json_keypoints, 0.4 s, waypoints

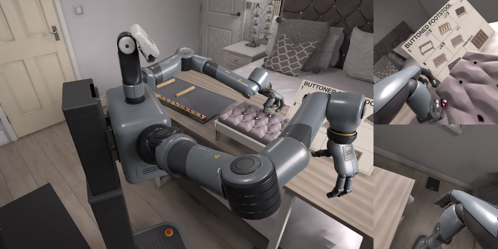R 514 -393 243, 2 45 -89, 0 -89 -45, 96, tips 17 -13 122, 29 102 125, 6 107 124, -18 107 121. L 694 57 152, 0 0 -100, -100 -8 0, 15, tips 17 -25 108, 26 -68 109, 6 -44 75, -13 -40 67. Base. Camera -55 -713 767, 31 77 -56, 92 -38 -2
{"right": {"points": [512.4, -447.1, 350.1, 514.4, -341.5, 268.8, 514.0, -445.2, 216.8], "thumb": [17.3, -13.1, 121.8], "index": [28.6, 101.9, 124.8], "middle": [5.6, 106.8, 124.4], "ring": [-18.0, 106.9, 120.7]}, "left": {"points": [694.0, 57.1, 272.2, 676.8, 56.0, 152.2, 711.4, 58.6, 152.2], "thumb": [17.2, -24.6, 107.5], "index": [25.9, -68.1, 108.8], "middle": [5.6, -43.6, 74.9], "ring": [-13.1, -40.2, 66.6]}, "base": [0.0, 0.0, 0.000]}

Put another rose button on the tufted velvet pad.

{"right": {"points": [512.7, -446.9, 350.6, 514.7, -341.3, 269.3, 514.3, -445.0, 217.3], "thumb": [17.0, -12.6, 121.7], "index": [29.2, 105.1, 122.9], "ring": [-17.5, 106.9, 120.7]}, "left": {"points": [657.2, 113.1, 303.0, 640.6, 111.2, 182.8, 675.3, 116.2, 183.1], "thumb": [17.5, -24.5, 107.3], "index": [26.5, -67.3, 108.7], "middle": [5.6, -43.3, 74.8], "ring": [-13.3, -40.3, 66.0]}, "base": [0.1, 0.0, 0.000]}
